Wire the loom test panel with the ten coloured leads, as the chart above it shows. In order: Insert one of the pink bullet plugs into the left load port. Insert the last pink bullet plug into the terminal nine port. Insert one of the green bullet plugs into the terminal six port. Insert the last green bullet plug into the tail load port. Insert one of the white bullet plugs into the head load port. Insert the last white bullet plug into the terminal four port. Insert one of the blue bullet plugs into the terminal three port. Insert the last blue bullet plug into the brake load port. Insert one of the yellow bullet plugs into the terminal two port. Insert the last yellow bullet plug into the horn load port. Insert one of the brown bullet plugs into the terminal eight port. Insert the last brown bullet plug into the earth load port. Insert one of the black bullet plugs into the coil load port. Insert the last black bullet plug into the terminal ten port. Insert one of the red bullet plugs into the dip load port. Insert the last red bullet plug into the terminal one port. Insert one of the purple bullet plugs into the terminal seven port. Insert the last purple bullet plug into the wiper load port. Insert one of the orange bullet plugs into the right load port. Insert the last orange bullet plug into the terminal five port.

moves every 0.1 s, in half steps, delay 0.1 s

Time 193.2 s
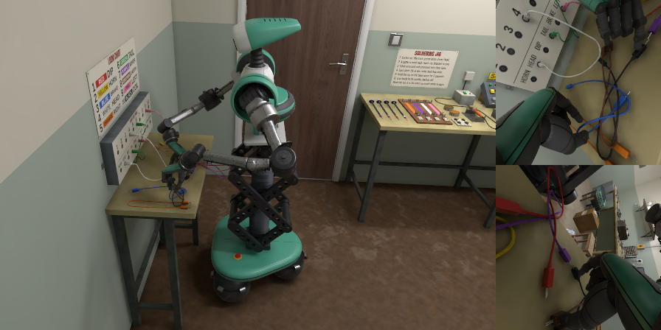C531 R432737616486586451596500471048t515504624i515590626m507544574r490541566l478539560e459685712 L433726566485597479583501445006t515468624i515439625m506456574r490460566l479461559e541677544

L497512501
hold
Rt504502500
L500500500
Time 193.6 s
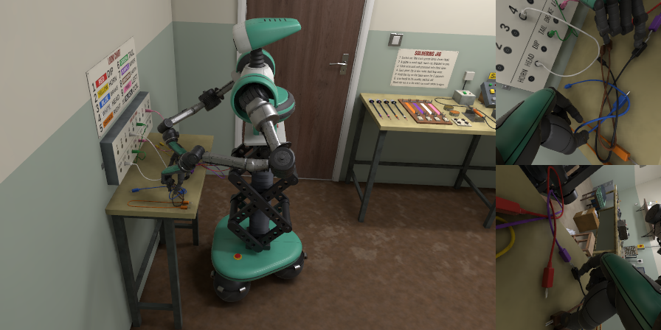C531 R432737616485586451596500471048t515504624i515590625m507544574r490541566l478539560e459685712 L433728566485597479583501445006t515468624i515439625m506456574r490460566l479461559e540677544

hold
Rt504502500
hold
Lt500497500i500502500
Rt503502500 Lt500495500i500504500
hold
Lt500495500i501504500
Lt500496500i501504500
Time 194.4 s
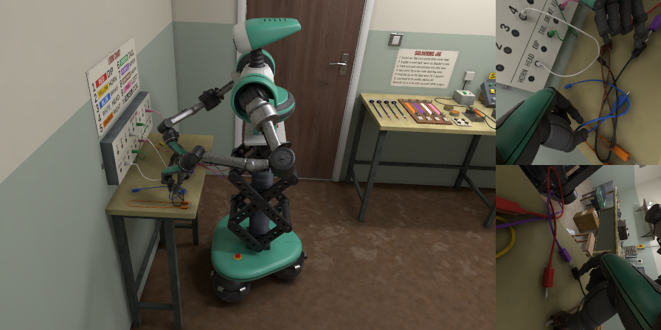C531 R432737616485586451596500471048t515504624i515590625m507544574r490541566l478539560e459685712 L433728566485597479583501445000t515464624i516442625m506456574r490460566l479461559e540677545

Lt500496500i501504500
Lt500496500i500505500
Rt503502501 Lt500496500i500504500
Lt500495500i501505499
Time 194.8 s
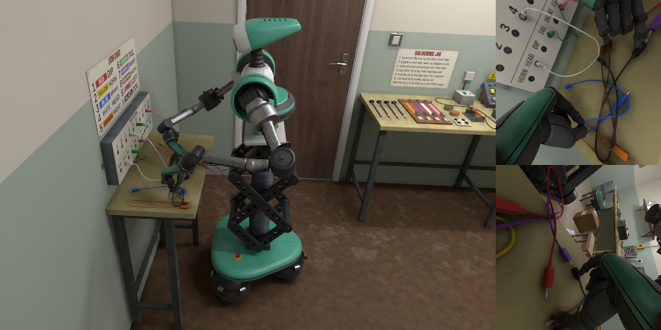C531 R432737616486586451596500471048t515504624i515590625m507544574r490541566l478539560e459685712 L433728566485597479583501445000t515460624i517446626m506456574r490460566l479461559e540677545

Ri501498501 Lt500494500i501506499
hold
Lt500496498
Lt501486495i502513495m500500498r500499498l500500499
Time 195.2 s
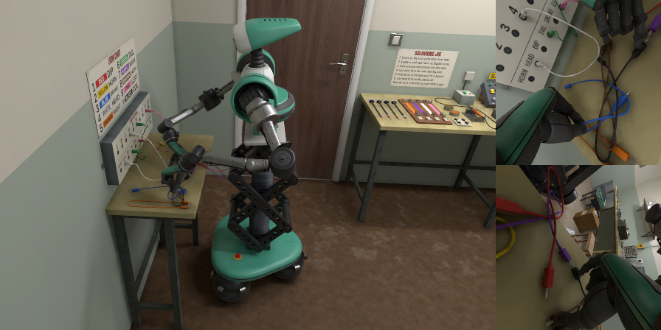C531 R432737616485586451596500471048t515504625i515590626m507544574r490541566l478539560e459685712 L433728566485597479583501445000t515458626i517448626m506456574r490460566l479461559e540677545

Ri502498500 Lt502480492i504519492m500500497r500500497l501500497
Lt502477492i504519492m500500497
L497494497m500500497r500500497
Rt504501500 L496482494m500500497r500500497l501499498
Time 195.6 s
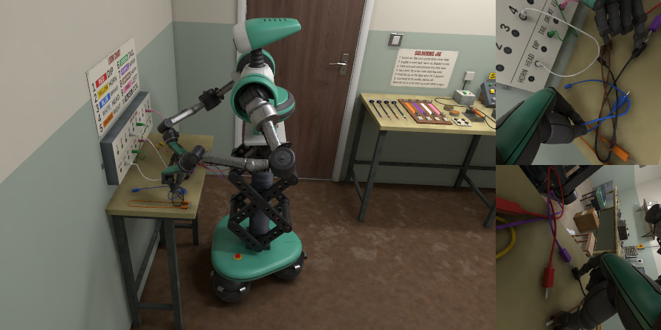C531 R432737616485586451596500471048t515504625i515590626m507544574r490541566l478539560e459685712 L433728566485597479583501445000t515459625i517450625m506456572r490460564l479461557e540677545

L492468493m500500497l501500498
L489460489i504520491m500500497r500500497l500500498
L488456487m500500497l500500498e485488488
L488458487m500500497r500500497l500500498e486486486
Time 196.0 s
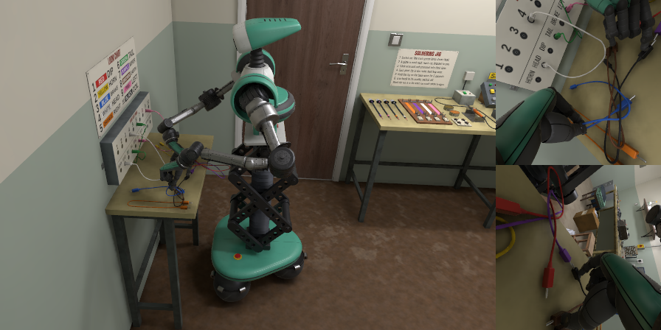C531 R432737616485586451596500471048t515504624i515590625m507544574r490541566l478539560e459685712 L431722565485597479583501445000t515458626i517449625m506456568r490460561l479461555e539676544

L491468490m500500497l500499498
Ri502498500 Lm500500497r500499498
Lm500499498l500499499
Lm500499498r499499499l500499499
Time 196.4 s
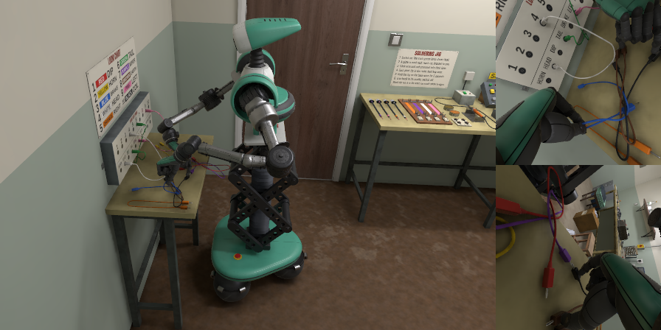C531 R432737616485586451596500471048t515504624i515590625m507544574r490541566l478539560e459685712 L430715563485597479583501445000t514457625i517449626m506456564r491460558l479460552e537674542

Lr499499499
Ll500499499
Ri502498501 Lr500499499
L498502499r500499499
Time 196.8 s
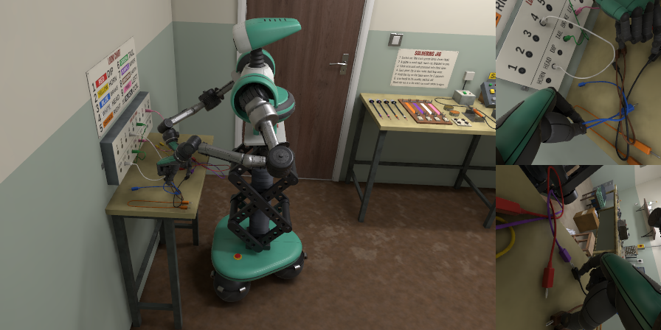C531 R432737616485586451596500471048t515504624i515590625m507544574r490541566l478539560e459685712 L430715563485597479583501445000t514457625i517449626m506455563r490459557l478459551e537674542

Lr500498499
hold
hold
L493480495501502498500
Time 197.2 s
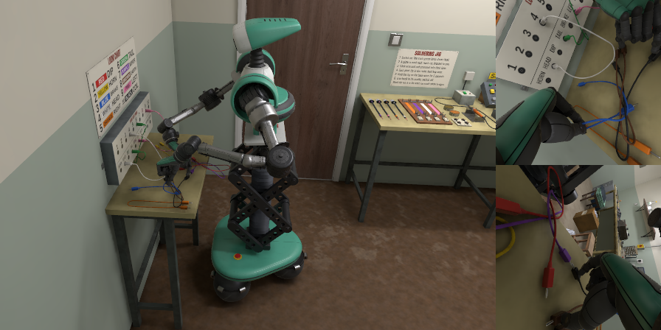C531 R432737616485586451596500471048t515504624i515590626m507544574r490541566l478539560e459685712 L430716563485597479583501445000t514457625i517449626m506455563r490457556l478458551e537675542

L488460493501504498500
L488440504503506499500
L490426515503510497500
Rt503501500 L493420523503510497500e465474478
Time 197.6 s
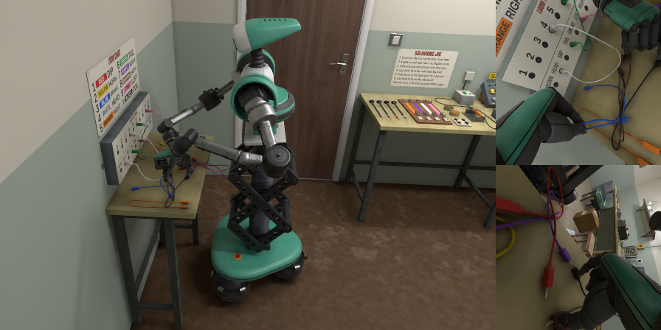C531 R432737616486586451596500471048t515504624i515590626m507544574r490541566l478539560e459685712 L428706563485597481581501442000t514457625i517449626m506455563r490457556l478458551e534673540

L497422531503510497500
L499424536503510497500
L499424536504510495500
L499422536504510495500
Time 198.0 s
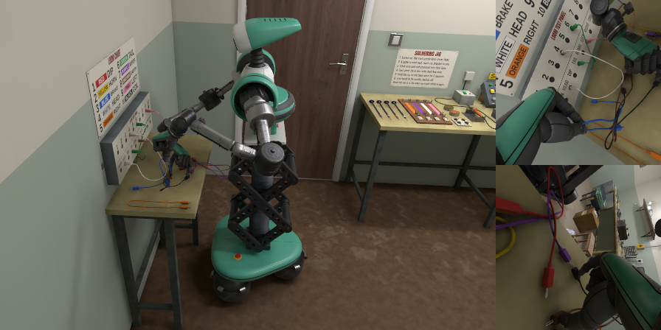C531 R432737616486586451596500471048t515504624i515590626m507544574r490541566l478539560e459685712 L427689570486598484577501436000t514457625i517449626m506455563r490457556l478458551e526668535

L501424537503510497500
L501424537503510497500
L504424536503512497500
L505422532503512497500
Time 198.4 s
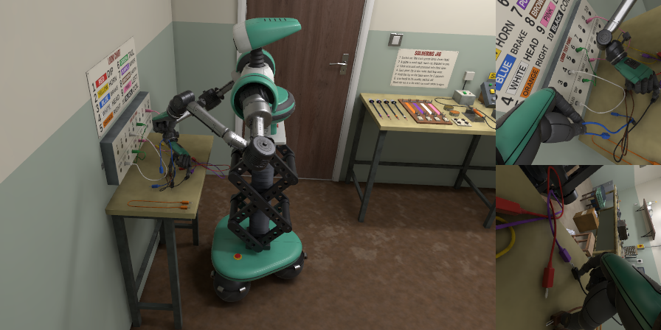C531 R432737616486586451596500471048t515504624i515590626m507544574r490541566l478539560e459685712 L427672578487598487571501430000t514457625i517449626m506455563r490457556l478458551e517660531

Rt503502501 L506422528504510495500
Ri502499500 L510420525502510494500
L513420522501510496500
L515418516503510497500
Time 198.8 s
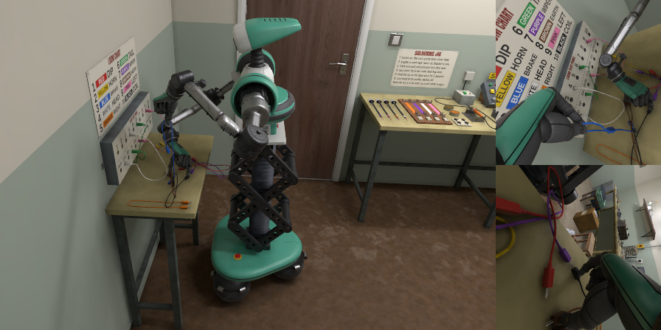C531 R432737616485586451596500471048t515504625i515590625m507544574r490541566l478539560e459685712 L429655584489599490565500424000t514457625i517449626m506455563r490457556l478458551e509648529

L517424513503510497500
L511454506
L504484501
hold
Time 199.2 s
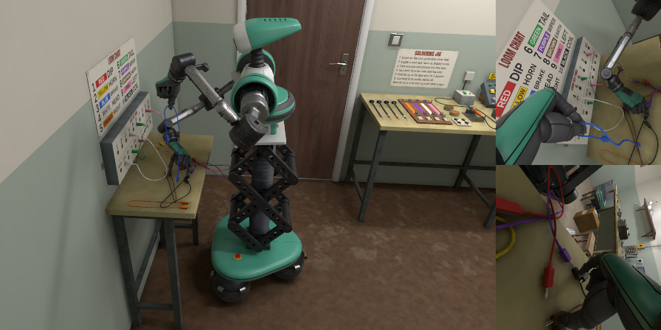C531 R432737616485586451596500471048t515504625i515590625m507544574r490541566l478539560e459685712 L432642587489599492561500421000t514457625i517449626m506455563r490457556l478458551e506639529

hold
Rt503501500
hold
Ri502498501
